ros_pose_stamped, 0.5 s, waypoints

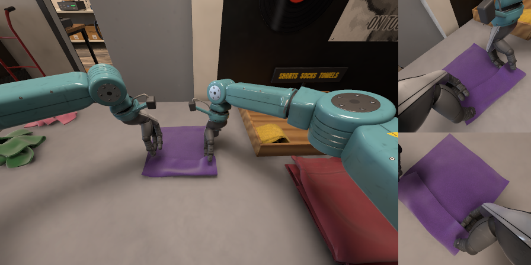R 519 -34 856, -77 6 -64, 64 6 -77, 26, tips 15 27 124, 21 68 125, 4 66 126. L 504 134 918, -43 -18 -89, -90 8 42, 27, tips 15 -26 124, 21 -68 125, 4 -67 125. Base. Head 0 43. Camera 188 0 1280, 73 0 -68, 0 -100 0
right_pose: {position: {x: 0.5186, y: -0.0341, z: 0.8562}, orientation: {x: -0.629, y: -0.650, z: 0.272, w: 0.328}}
right_gripper: {position: 0.0256}
right_thumb: {thumb_x: 0.0149, thumb_y: 0.0265, thumb_z: 0.1244}
right_index: {index_x: 0.0209, index_y: 0.0682, index_z: 0.1253}
right_middle: {middle_x: 0.0045, middle_y: 0.0661, middle_z: 0.1256}
left_pose: {position: {x: 0.5038, y: 0.1343, z: 0.9179}, orientation: {x: 0.673, y: -0.700, z: -0.087, w: 0.223}}
left_gripper: {position: 0.0268}
left_thumb: {thumb_x: 0.0149, thumb_y: -0.0257, thumb_z: 0.1240}
left_index: {index_x: 0.0210, index_y: -0.0677, index_z: 0.1249}
left_middle: {middle_x: 0.0038, middle_y: -0.0674, middle_z: 0.1253}
base: {forward: 0.0000, left: 0.0000, turn_left: 0.000}
head: {pan: 0.000, tilt: 0.749}

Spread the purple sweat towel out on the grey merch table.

right_pose: {position: {x: 0.5246, y: -0.0340, z: 0.8592}, orientation: {x: -0.629, y: -0.650, z: 0.272, w: 0.328}}
right_gripper: {position: 0.0240}
right_thumb: {thumb_x: 0.0150, thumb_y: 0.0273, thumb_z: 0.1242}
right_index: {index_x: 0.0209, index_y: 0.0662, index_z: 0.1253}
right_middle: {middle_x: 0.0042, middle_y: 0.0671, middle_z: 0.1247}
left_pose: {position: {x: 0.5036, y: 0.1343, z: 0.9178}, orientation: {x: 0.673, y: -0.700, z: -0.087, w: 0.223}}
left_gripper: {position: 0.0267}
left_thumb: {thumb_x: 0.0150, thumb_y: -0.0255, thumb_z: 0.1242}
left_index: {index_x: 0.0210, index_y: -0.0676, index_z: 0.1249}
left_middle: {middle_x: 0.0038, middle_y: -0.0682, middle_z: 0.1252}
